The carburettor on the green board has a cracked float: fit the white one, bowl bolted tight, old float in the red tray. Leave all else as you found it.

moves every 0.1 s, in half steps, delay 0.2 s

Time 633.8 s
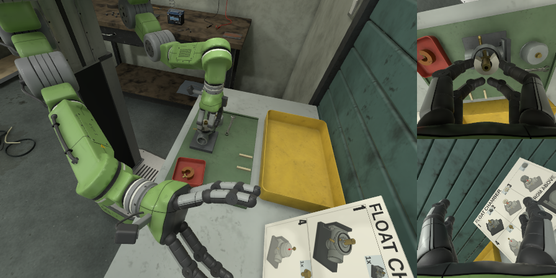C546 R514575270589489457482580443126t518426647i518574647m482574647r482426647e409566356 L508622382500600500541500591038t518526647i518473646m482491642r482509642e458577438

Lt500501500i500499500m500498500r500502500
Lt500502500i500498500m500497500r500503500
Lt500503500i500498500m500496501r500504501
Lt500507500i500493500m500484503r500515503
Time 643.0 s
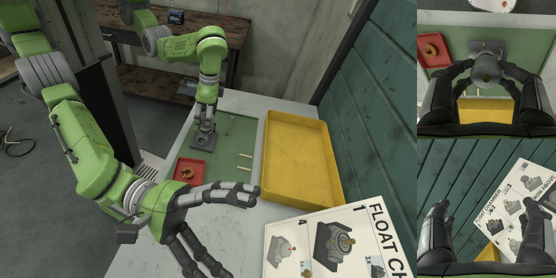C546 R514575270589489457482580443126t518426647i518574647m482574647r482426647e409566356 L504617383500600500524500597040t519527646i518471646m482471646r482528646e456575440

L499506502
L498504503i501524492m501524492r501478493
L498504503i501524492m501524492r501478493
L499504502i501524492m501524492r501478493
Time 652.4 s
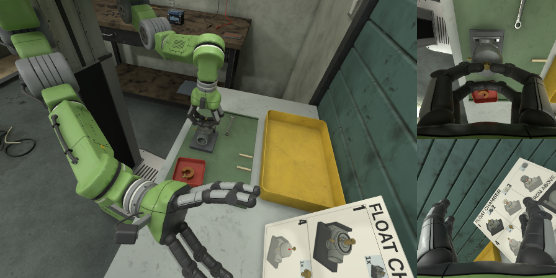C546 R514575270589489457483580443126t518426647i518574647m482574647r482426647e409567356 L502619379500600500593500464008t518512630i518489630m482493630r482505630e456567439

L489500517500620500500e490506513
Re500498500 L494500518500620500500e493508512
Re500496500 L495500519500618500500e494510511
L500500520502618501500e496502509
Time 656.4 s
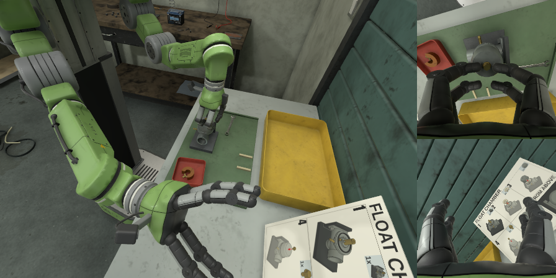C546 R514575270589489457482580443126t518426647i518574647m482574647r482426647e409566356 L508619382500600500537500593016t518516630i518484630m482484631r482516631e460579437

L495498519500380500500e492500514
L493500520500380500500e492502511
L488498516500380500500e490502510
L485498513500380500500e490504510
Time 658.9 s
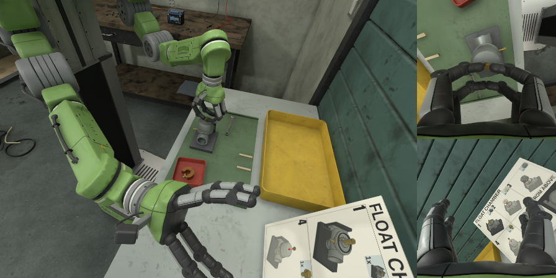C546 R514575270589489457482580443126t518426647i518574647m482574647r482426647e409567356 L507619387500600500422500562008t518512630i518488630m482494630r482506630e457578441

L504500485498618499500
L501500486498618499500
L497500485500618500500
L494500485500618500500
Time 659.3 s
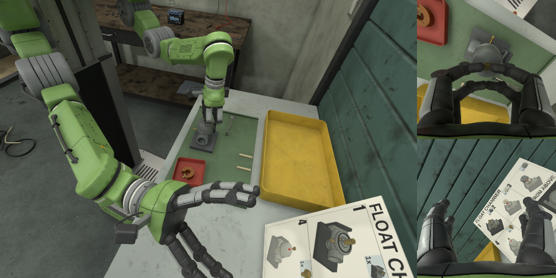C546 R514575270589489457482580443126t518426647i518574647m482574647r482426647e409567356 L509619383500600500494500600008t518512630i518489630m482494630r482506630e458574439

L490500487500618500500
L487500490498618499500
L486500492498618499500
L484500495500620500500
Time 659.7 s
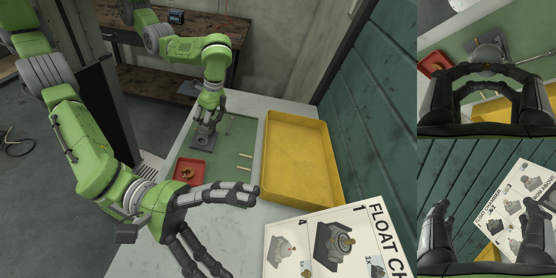C546 R514575271589489457482580443126t518426647i518574647m482574647r482426647e409567356 L507619380500600500570500571008t518512630i518488630m482494630r482506630e458571438

L481500498500620500500
L482500504500618500500e490494507
L482500507500618500500e490502510
L483500509500618500500e490508510
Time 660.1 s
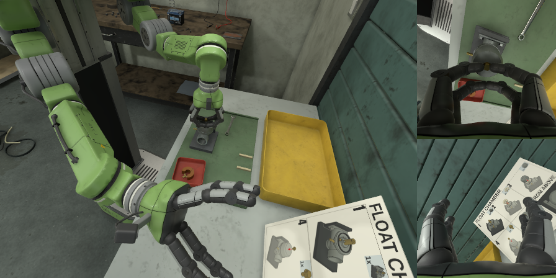C546 R514575271589489457483580443126t518426647i518574647m482574647r482426647e409567356 L504619379500600500600500494008t518512630i518488631m482494630r482506630e456568438

Re500500500 L485500513500618500500e492512511
L488500516500618500500e492508511
L491500518500618500500e493504512
Re500498500 L495500519502618501500e494506511
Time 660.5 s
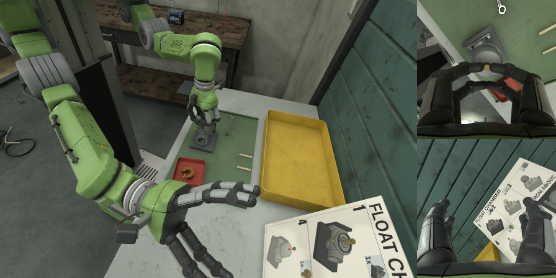C546 R514575271589489457482580443126t518426647i518574647m482574647r482426647e409567356 L501619381500600500563500422008t518512630i518488631m482494630r482506630e454569441

Re500498500 L498500519502620501500e496508509
L503500520500618500500e498502509
L507500518499618502500e498500509
Re501498498 L509500517500618500500e502504504
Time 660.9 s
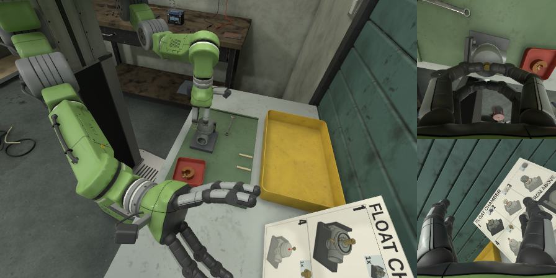C546 R514575270589489457482580443126t518426647i518574647m482574647r482426647e409566356 L500619384500600500483500401008t518512630i518488631m482494630r482506630e452570443

L512500514500620500500e504498501
L513498510502612501500
L508500506500572500500
L502500504
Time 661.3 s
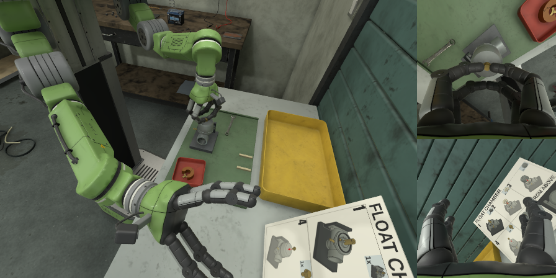C546 R514576270589489457482580443126t518426647i518574647m482574647r482426647e409566356 L502619387500600500415500447008t518512630i518488631m482494630r482506630e452570445

L499498502500504500500
hold
hold
L498500503500498500500t500497499i500505498m500503499r500497499
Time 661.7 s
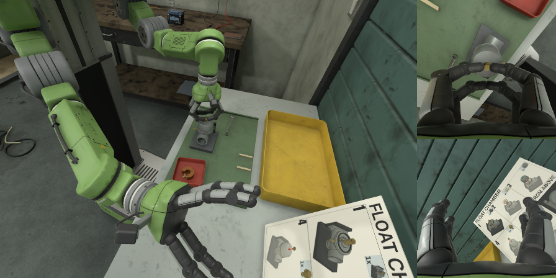C546 R514575270589489457482580443126t518426647i518574647m482574647r482426647e409566356 L503619388500600500403500476008t518512630i518488631m482494630r482506630e453568445

L498500503500496500500t500499499i500502499m500501499r500499499
L496500502500492500500t500501500i500499500m500499500r500501500
L496500502500484500500t500502500m500499500r500501500
L494498501500472500500t500502500i500498500m500498500r500502500
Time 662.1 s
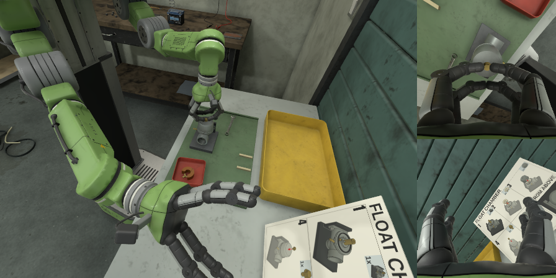C546 R514575270589489457482580443126t518426647i518574647m482574647r482426647e409566356 L503619388500600500403500474008t518512630i518488631m482493630r482507630e453568445

L493498500500454500500t500503500i500497500m500498500r500502500
L488500496498424499500t500504500i500495500m500494500r500506500
L486500492500398497500t500502500i500497500m500493500r500507500
L487500488500384500500i500499500r500506500
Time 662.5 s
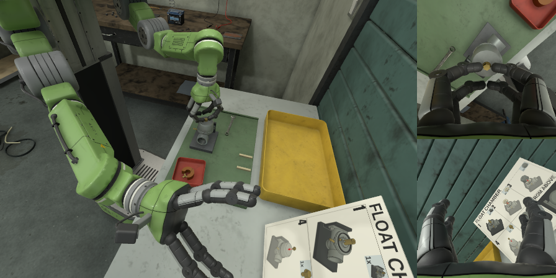C546 R514575271589489457482580443126t518426647i518574647m482574647r482426647e409566356 L502619387499600500413500450014t518515631i518485631m482491630r482509630e453569445

L491498486500380500500t500499500
L495498484500380500500
L498498483500380500500
L502500484500380500500m500499500
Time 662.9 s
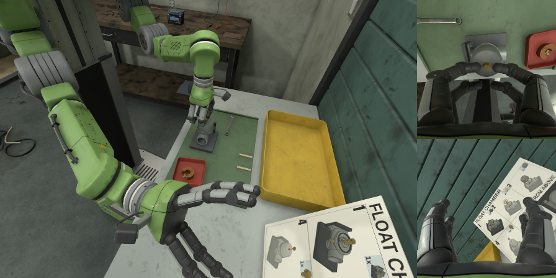C546 R514575270589489457482580443126t518426647i518574647m482574647r482426647e409566356 L500619384500600500477500403017t518516631i518483631m482485630r482515630e453574443

L505500486498380499500
L508498486498380499500
L511498488500380500500e515508484
Re500506500 L514498491500380500500e512496487
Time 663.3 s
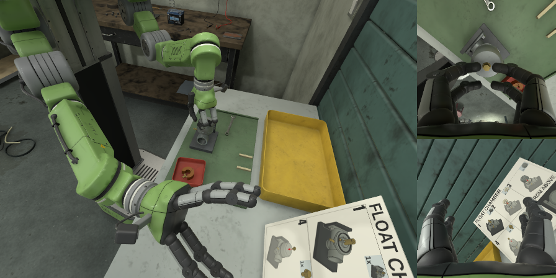C546 R514575270589489457482580443126t518426647i518574647m482574647r482426647e409566356 L501619381500600500558500419017t518516631i518483631m482484630r482516630e455578440

Re500504500 L515500497500382500500e513500490
L517498501498380499500e510502493
L518498503498380499500e511500496
Re501498498 L517498508500380500500e510500497
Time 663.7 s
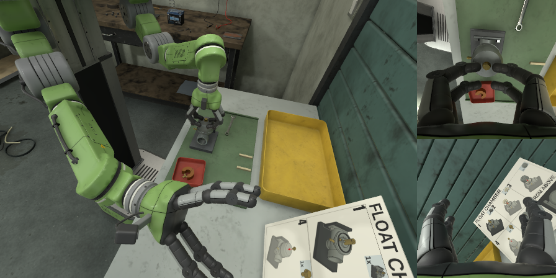C546 R514575270589489457482580443126t518426647i518574647m482574647r482426647e409566356 L504619379500600501600500490017t518516631i518483631m482484630r482516630e458579437

L514500511500380500500e508502499
L512500514500380500500e504500505
L509498517498380499500e501496508
L505498519498380499500e500502507
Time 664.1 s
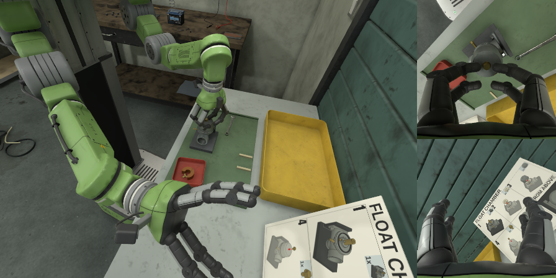C546 R514575270589489457482580443126t518426647i518574647m482574647r482426647e409566356 L507619380500600500572500569017t518516631i518483631m482484630r482516630e459579436

L503498520500380500500e497502510
Re500506500 L499500522500380500500e496500512
L495500519500380500500e492498514
L491500518500380500500e490500513
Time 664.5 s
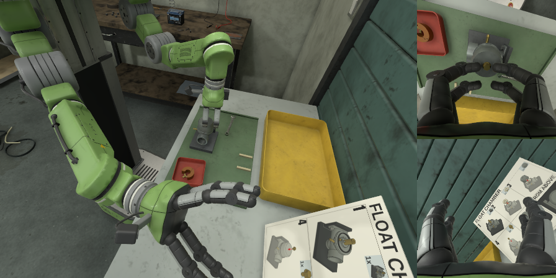C546 R514575270589489457482580443126t518426647i518574647m482574647r482426647e409566356 L509619384500600500495500600017t518516631i518483631m482484630r482516630e459579438

L488498516500380500500e490502513
L486498515500380500500e489506512
L484500511500380500500
L482500507500380500500
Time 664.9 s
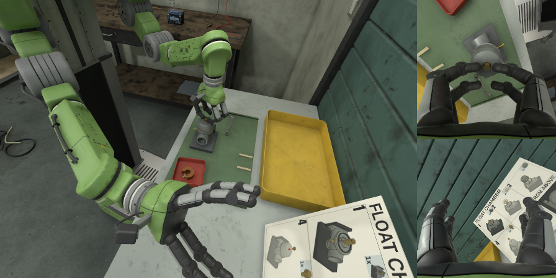C546 R514575270589489457482580443126t518426647i518574647m482574647r482426647e409566356 L507619387500600500421500562017t518516631i518483631m482484630r482516630e457579440

L482500504500388500500
L487498500500428500500
L494498501500472500500
hold
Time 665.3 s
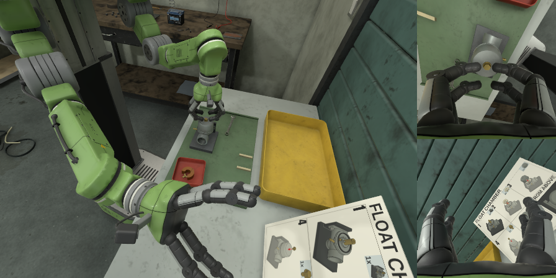C546 R514575270589489457482580443126t518426647i518574647m482574647r482426647e409566356 L504619388500600500401500486017t518516631i518484631m482484630r482516630e456583442

hold
L499500502500504500500t500497500i500503500m500502500r500498500
Lt500495500i500505500m500505500r500495500
L500498503500508500500i500505500
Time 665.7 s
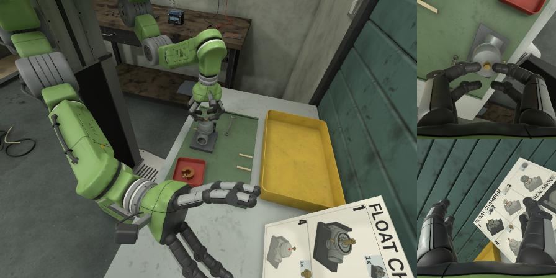C546 R514575270589489457482580443126t518426647i518574647m482574647r482426647e409566356 L503619388500600500402500481016t518516631i518484631m482484630r482516630e455583442

L500498503500510500500t500496500i500505500m500505500r500495500
L500500503500514500500t500502499i500501499m500505500r500495500
L502500504500520500500t500502499i500500499m500505500r500495500
L505500504500534500500m500505500r500495500
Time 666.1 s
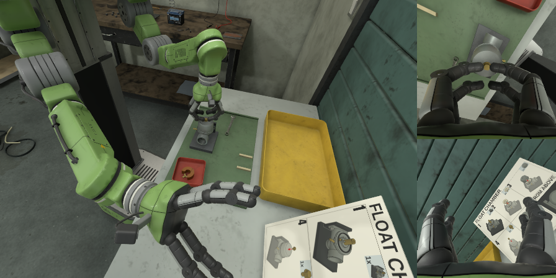C546 R514575270589489457482580443126t518426647i518574647m482574647r482426647e409566356 L504619388500600500401500487009t518512631i518488632m482489630r482510630e456583442

L507500500500552500500t500499500i500502499m500500499r500499500
L511498498500580500500t500495498i500507497m500504497r500496497
L514498495498604499500t500494498i500509496m500506496r500494496
L515498494498616499500i500507497
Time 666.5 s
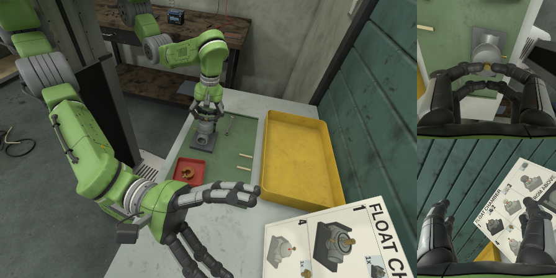C546 R514575271589489457482580443126t518426647i518574647m482574647r482426647e409566356 L505619388500600500401500517010t518513630i518488630m482493630r482507631e456582441

L512498491500618500500t500496498i500506497m500504498r500496498
L510498487500618500500
L507500485500618500500
L504498485500618500500
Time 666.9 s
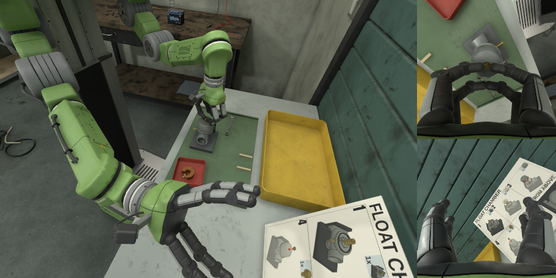C546 R514575270589489457482580443126t518426647i518574647m482574647r482426647e409566356 L508619386500600500445500583008t518512630i518489631m482494629r482506630e457578440

L499498484500618500500
L497498485498618499500
L492498487498618499500
L490498487500618500500
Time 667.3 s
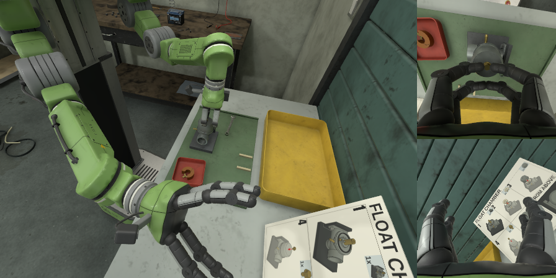C546 R514575270589489457482580443126t518426647i518574647m482574647r482426647e409566356 L508619382500600501525500597008t518512630i518489631m482494629r482506630e459574438

L487498490500618500500
L485498493500618500500
L482498497500618500500
L483498499500618500500
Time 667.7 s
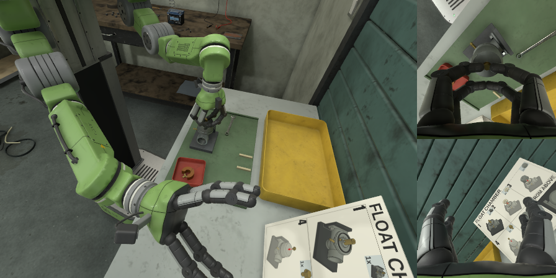C546 R514575270589489457482580443126t518426647i518574647m482574647r482426647e409566356 L506619379500600500589500546008t518512630i518488631m482494629r482506630e458571438

L482498504500618500500
L482498507500618500500e490496510
L484498511500620500500
L486498515500620500500
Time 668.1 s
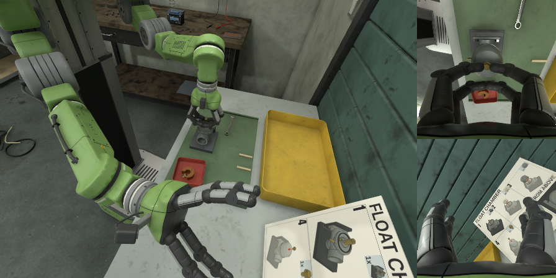C546 R514575270589489457483580443126t518426647i518574647m482574647r482426647e409566356 L503619379500600500593500464008t518512630i518488631m482494629r482506630e456568439

L488498516500618500500
L492498517500618500500
L495498519502618501500
L500498520502618501500
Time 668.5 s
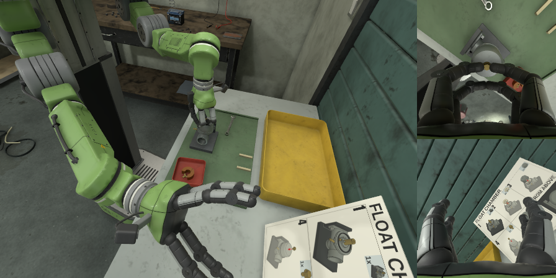C546 R514575271589489457482580443126t518426647i518574647m482574647r482426647e409567356 L500619382500600500535500406008t518512630i518488631m482494629r482506630e453566442

L503498520500618500500
L507498518500618500500
L511498516500618500500
L512498514500618500500
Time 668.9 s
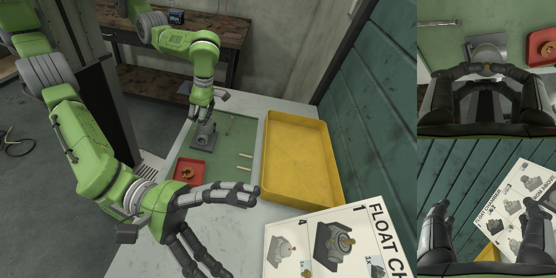C546 R514575270589489457482580443126t518426647i518574647m482574647r482426647e409567356 L500619385500600500454500411008t518512630i518488631m482494629r482506630e452564445

L513498510500612500500
L508498506500572500500
L503498502500530500500
hold
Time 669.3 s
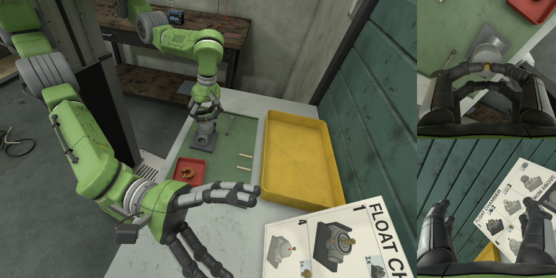C546 R514575270589489457482580443126t518426647i518574647m482574647r482426647e409567356 L503619388500600500404500471008t518512630i518488631m482494629r482506630e452565445

hold
Re501498498 L499498502500496500500t500498499i500505498m500503499r500497499e501510498
L497498500500494500500t500499500i500502500m500501500r500499500e501512498
L496498502500490500500t500501500i500499500m500499500r500501500
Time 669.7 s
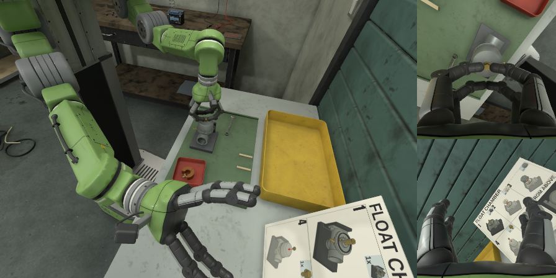C546 R514575271589489457482580443126t518426647i518574647m482574647r482426647e409566356 L503619388500600500403500477008t518512630i518489631m482494629r482506630e452564445

L496498502500486500500i500498500
L494498501500472500500t500502499i500497499m500498499r500502499
L491500498500454500500t500503500i500497500m500497500r500503500
L488500496500424500500t500504500i500496500m500494500r500506500
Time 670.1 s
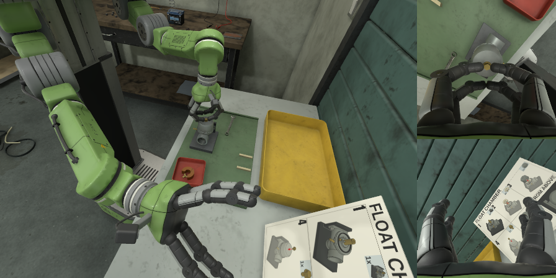C546 R514575271589489457482580443126t518426647i518574647m482574647r482426647e409566356 L503619388500600500405500468010t518513631i518487631m482492630r482507630e452566445

L486500492500398500500t500502500i500498500m500494501r500507501
L488498489500384500500m500495501
L491498486500380500500
L492500484500380500500r500502500
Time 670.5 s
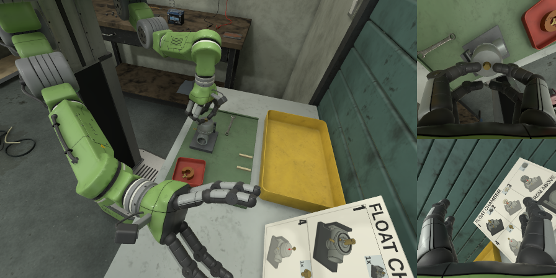C546 R514575271589489457482580443126t518426647i518574647m482574647r482426647e409566356 L501619386500600500438500421017t518517630i518484631m482487630r482513630e452569445

L497500485498380499500m500499500
L502500484498380499500
L505498484500380500500t500499500
L508498486500380500500
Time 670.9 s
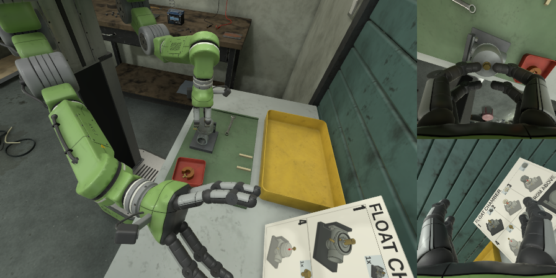C546 R514575270589489457482580443126t518426647i518574647m482574647r482426647e409566356 L500619383500600500519500402017t518517630i518484631m482485630r482516631e453574442

L511498488500380500500
L515500494500380500500
L516498495498380499500e514508488
L517498501498380499500
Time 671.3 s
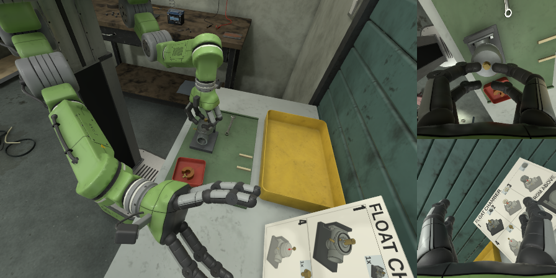C546 R514575270589489457482580443126t518426647i518574647m482574647r482426647e409566356 L502619379500600500587500450016t518516630i518484631m482484630r482516631e456578438

L518498503500380500500e510500493
L517500508500380500500e510498497
L514500511500380500500e506496502
L512500514500380500500e504500505
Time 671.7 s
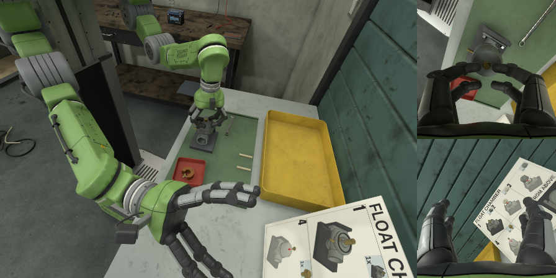C546 R514575270589489457482580443126t518426647i518574647m482574647r482426647e409566356 L506619379500600500594500533016t518516630i518484631m482484630r482516631e459579436

L509498517498380499500e502500507
L505498519498380499500e500502507
L503498520500380500500e498502509
L500500520500380500500e497502508
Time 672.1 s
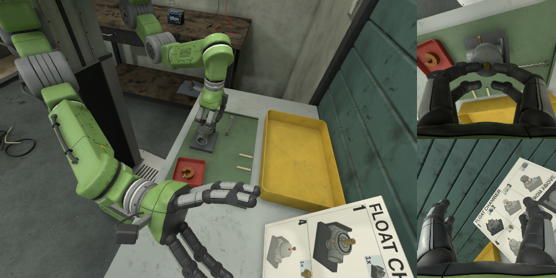C546 R514575270589489457482580443126t518426647i518574647m482574647r482426647e409566356 L508619382500600500537500593016t518516630i518484631m482484630r482516631e459579437

L495500519500380500500e494502511
L491498518500380500500e492500511
L488498519500380500500e490500513
Re501502498 L486498515500380500500e488498513
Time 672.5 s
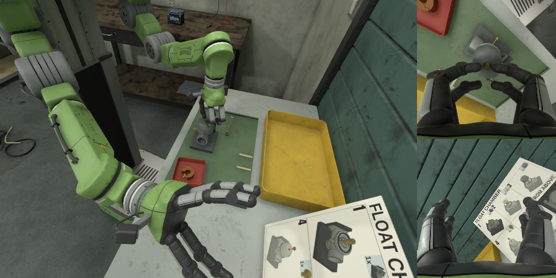C546 R514575270589489457482580443126t518426647i518574647m482574647r482426647e409566356 L508619385500600500454500589016t518516630i518484631m482484630r482516631e458579439

L482500511500380500500e489506512
L481500505500380500500e490512507
L482500504500388500500
L489498502500428500500
